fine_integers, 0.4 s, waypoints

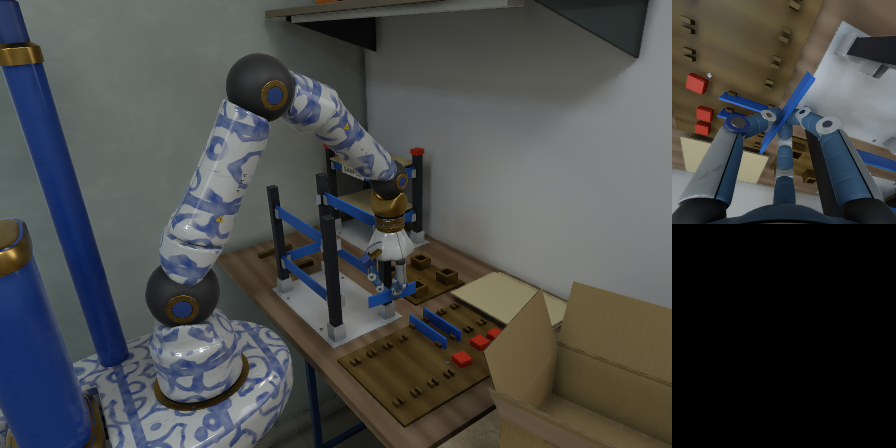R 474 -2 111, 1 0 -100, 15 99 0, 2, tips 0 -10 147, 6 5 146, -6 5 146. Base. Camera -59 -692 649, 47 79 -40, 84 -53 -7
47421,-234,11145,2323,31265,-19,157,0,-1001,14718,633,521,14606,-617,531,14630,0,0,0

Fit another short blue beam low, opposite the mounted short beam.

44240,867,12358,-2945,31264,-49,70,0,528,13876,-834,-526,13608,847,-532,13625,-11,4,2
